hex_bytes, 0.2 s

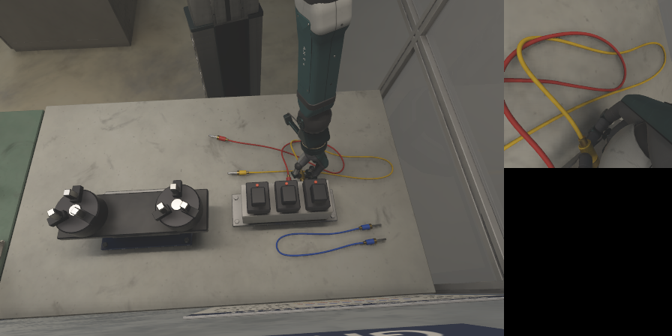R 136 804 305, -45 77 -46, 83 55 11, 2, tips 18 35 106, 19 58 107, 7 45 63. Base. Camera 844, -1 92 39, 100 1 0

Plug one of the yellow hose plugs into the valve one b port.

7AD80082B800800800FFF80481A7E67FF7F57E78008008007FD800803
